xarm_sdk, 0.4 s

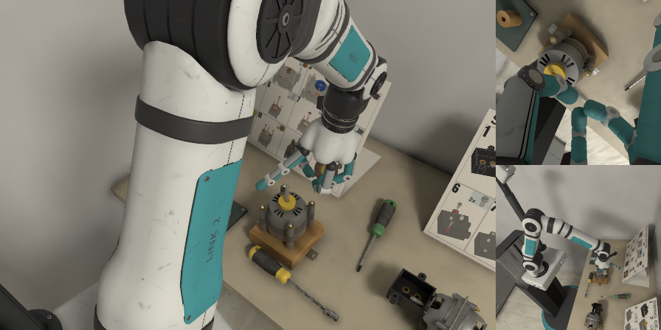R 475 192 195, -18 12 -98, -1 -99 -12, 12, tips 0 -14 133, 109 -36 132, 8 11 133, -8 12 133, -110 -36 132. Base. Camera 70 -178 817, 39 57 -73, 79 -61 -6
arm.set_servo_cartesian([475.2, 192.1, 194.6, -173.0, 10.3, 0.7])
arm.set_gripper_position(65)
arm.move_thumb(0.0, -14.3, 133.2)
arm.move_index(109.4, -35.6, 132.3)
arm.move_middle(8.2, 11.1, 132.5)
arm.move_ring(-7.5, 11.8, 132.6)
arm.move_little(-109.8, -36.1, 131.9)
base.move(0.0, 0.0, 0.0)

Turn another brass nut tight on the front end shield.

arm.set_servo_cartesian([470.8, 213.2, 207.4, -172.5, 6.8, 37.2])
arm.move_thumb(0.0, -13.7, 133.1)
arm.move_index(113.1, -36.8, 128.5)
arm.move_middle(8.8, 11.4, 132.5)
arm.move_ring(-7.6, 11.9, 132.6)
arm.move_little(-113.3, -36.7, 128.5)
